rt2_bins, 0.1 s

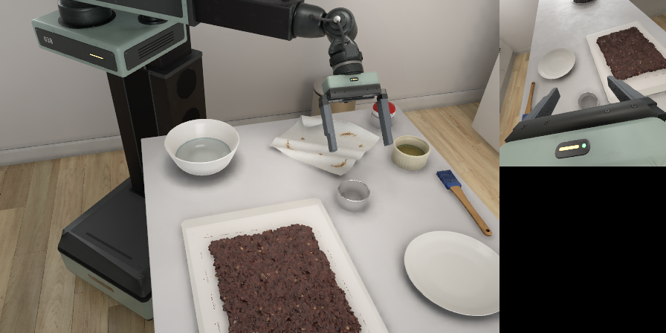R 119 874 1064, 55 51 -67, 68 -73 1, 110. Camera 885 1084 1633, -65 -41 -64, -53 85 0

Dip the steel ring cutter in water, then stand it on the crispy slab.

0 128 128 120 128 128 128 0
